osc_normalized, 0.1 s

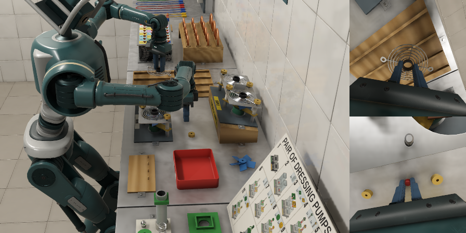R 453 10 16, 1 -1 -100, 6 100 -1, 15. L 375 329 92, -1 1 -100, -66 75 1, 27. Base. Camera 223 -1543 942, 10 86 -51, 99 -12 0

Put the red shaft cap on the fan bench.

[0.000, 0.000, 0.000, 0.000, 0.000, 0.000, 0.49, 0.000, 0.000, 0.000, 0.000, 0.000, 0.000, 1.00, 0.000, 0.000, 0.000]
